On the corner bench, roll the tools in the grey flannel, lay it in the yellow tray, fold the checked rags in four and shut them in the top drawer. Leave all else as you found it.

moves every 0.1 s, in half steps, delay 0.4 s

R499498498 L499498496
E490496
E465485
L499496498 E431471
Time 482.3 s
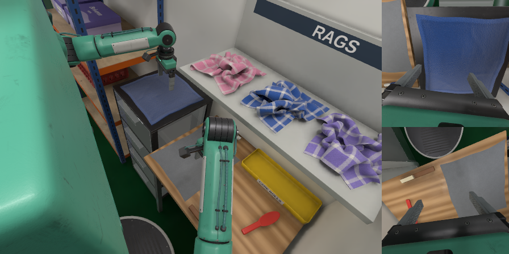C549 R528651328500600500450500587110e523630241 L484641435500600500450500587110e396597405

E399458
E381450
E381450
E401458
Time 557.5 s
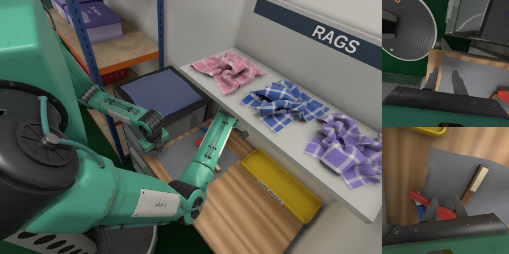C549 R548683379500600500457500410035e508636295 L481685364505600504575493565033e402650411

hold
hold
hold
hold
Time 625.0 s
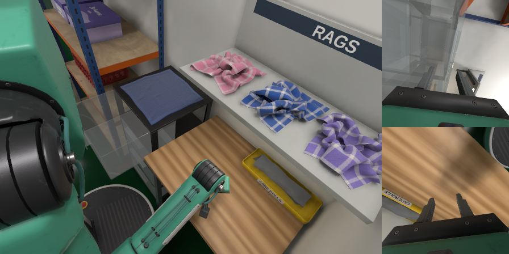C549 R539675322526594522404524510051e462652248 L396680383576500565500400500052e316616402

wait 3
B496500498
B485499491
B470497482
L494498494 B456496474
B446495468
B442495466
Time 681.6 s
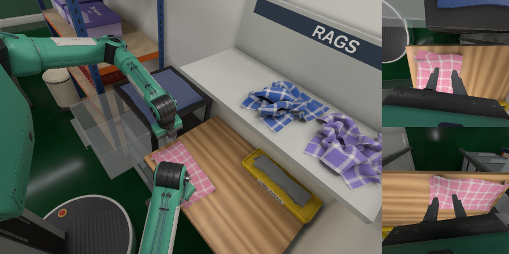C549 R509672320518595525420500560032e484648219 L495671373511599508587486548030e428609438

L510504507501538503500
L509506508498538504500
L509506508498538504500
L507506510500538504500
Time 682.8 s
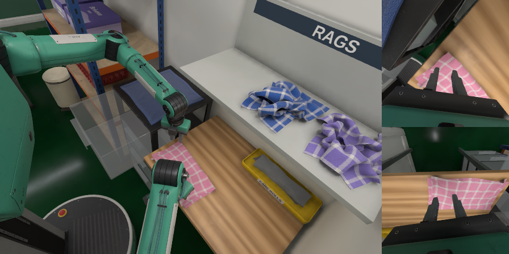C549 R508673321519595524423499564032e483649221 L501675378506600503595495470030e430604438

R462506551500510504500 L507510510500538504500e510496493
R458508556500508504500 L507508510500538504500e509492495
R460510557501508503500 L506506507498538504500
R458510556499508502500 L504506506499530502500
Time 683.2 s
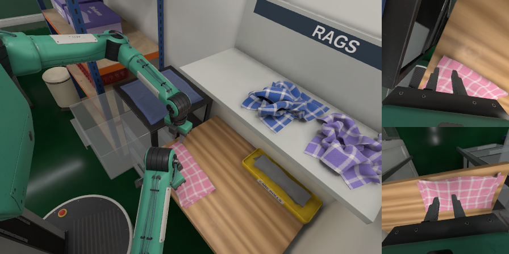C549 R502673330521596518435500576029e482653232 L503678380503600501581498442030e431604438

R460510557499508502500 L503504503501520503500
R459510559 L501502503502510501500
R459512559501502503500
R462512557
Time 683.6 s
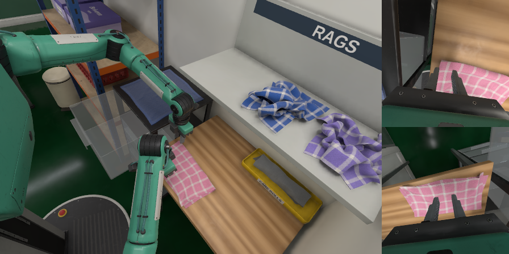C549 R494676341519597517440498580029e479656244 L505680382500600500562500422030e432603437

R463512556
R471510546
R479506532e496496529
R489502515
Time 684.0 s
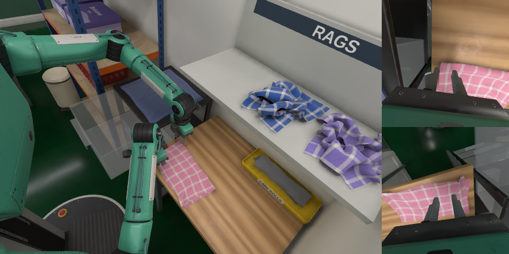C549 R486678354518597516443497582029e476659257 L505681383500600500557500418030e433603437

hold
hold
hold
hold
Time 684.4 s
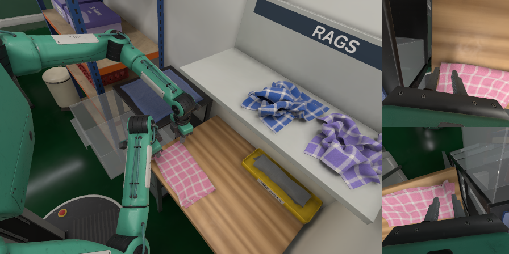C549 R480680363518597516443498582029e473659266 L505681383500600500557500418030e433603437

L499498497
R500498496
L500496496
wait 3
R499520506 L497518492
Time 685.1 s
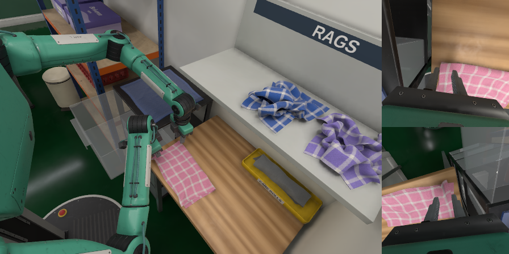C549 R480680363518597516443497582029e473659267 L505681383500600500557500418030e433603437

R501540513 L493538486
R501548513 L493548486
R501542507 L495542491
R499534502 L498532495
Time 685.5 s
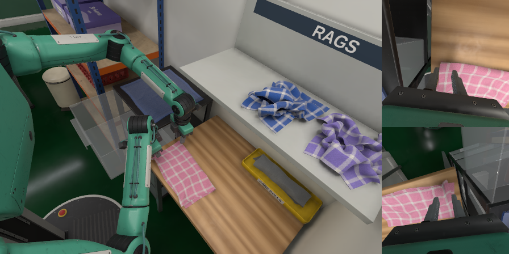C549 R480681363518597516443497582029e473659266 L505680383500600500557500418030e433603437

R498524499 L497522497
R498510499 L499512497500500500497
L498504499500500500496
hold
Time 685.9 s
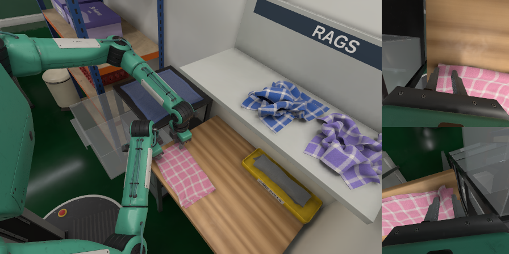C549 R481689365518597516443497582029e471660267 L505689381500600500557500418030e434608434

hold
hold
hold
R499508497500500500494 L498504499500500500494
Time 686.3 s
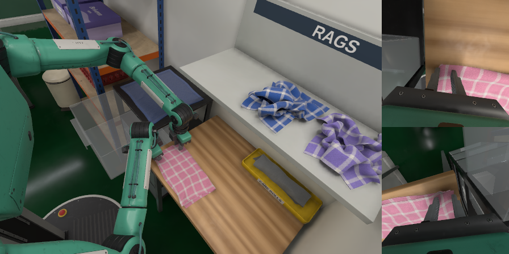C549 R481692366519597516443498582029e470661266 L504692381500600500557500418026e434609434

R499506497
R498506499502500501497
hold
R498506499499500502494 L498504499500500500494
hold
R498506499502500501497 L498504499500500500497
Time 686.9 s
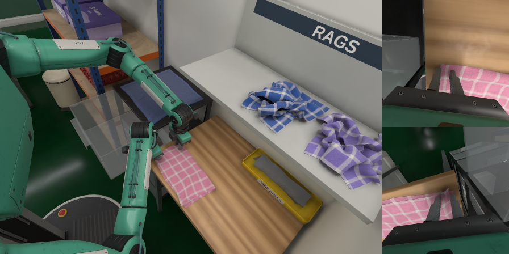C549 R481692365519597516443498582024e470661267 L504692381500600501557500418021e434609434

hold
R498506499502500501496 L499506497500500500495
hold
R498506499500500500497 L499506497497500501497
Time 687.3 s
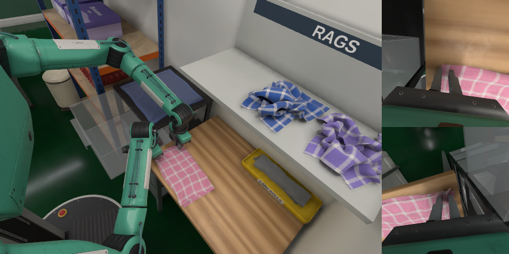C549 R481692365519597515443498582016e470661267 L504692381500600501557500418016e434609434

hold
R501506498499500502497 L498506499500500500497
hold
hold
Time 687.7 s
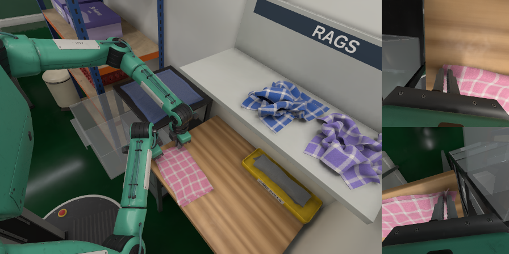C549 R481692365519597516443497582008e470661266 L504692381500600501557501418008e434609434

R499506497500500500504 L498506499499500502504
hold
hold
L498506499500500500500
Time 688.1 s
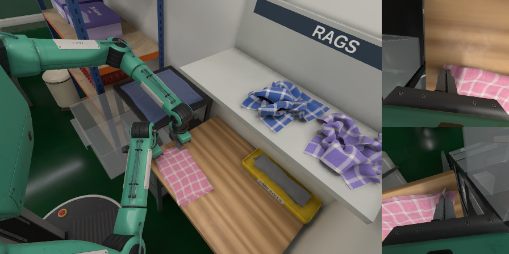C549 R481692366518597516443497582002e470661267 L504691381500600501557500418002e434609434

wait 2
R502496496 L501496498
R502486495 L502486495
R504472491 L504472491
R506462487 L506462487e512478497
R508462482 L508460482
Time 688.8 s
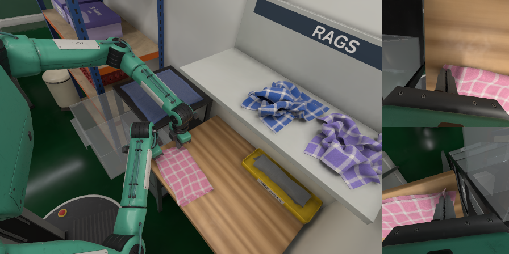C549 R481692366518597516443497582003e470661267 L504691381500600500557500418002e434609434

R509470480 L511468481
R506482485 L508482486
R503492493
hold
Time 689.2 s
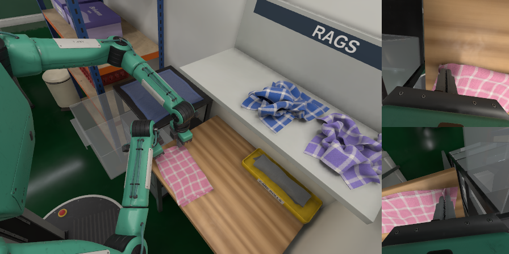C549 R482687364518597516443497582003e471660266 L505687379500600500557500418002e435607434

L498498499
hold
hold
R497514503497500497500 L494510504
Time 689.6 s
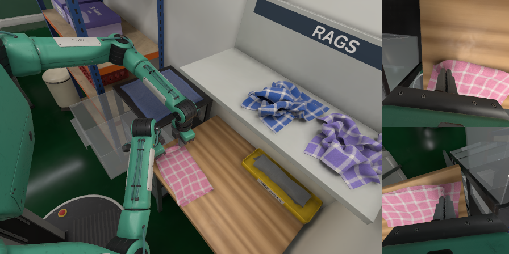C549 R483683362518597516443497582003e473659265 L507683377500600500557500418002e437605433

R496528505495500496500 L491522511
R495534507494500493500 L490530513
R495532507494500493511 L492528509
R495520507495500496500 L494518504
